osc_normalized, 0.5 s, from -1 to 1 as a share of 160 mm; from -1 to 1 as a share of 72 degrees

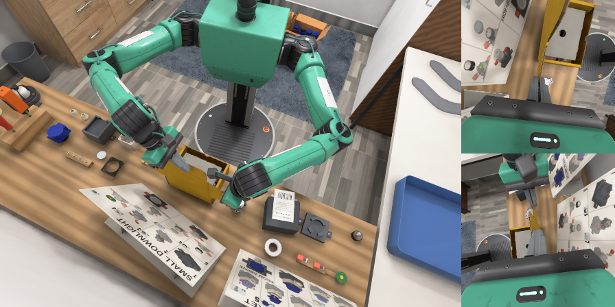R 694 -25 297, 9 57 -82, 99 -16 -1, 0. L 705 106 193, -6 -32 -95, -98 18 0, 2. Base. Camera 965 154 964, -47 -8 -88, -26 97 5

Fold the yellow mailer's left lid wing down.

[-0.318, 0.058, -0.222, 0.000, 0.000, 0.000, 1.00, -0.004, 0.001, 0.003, 0.000, 0.000, 0.000, 1.00, 0.000, 0.000, 0.000]
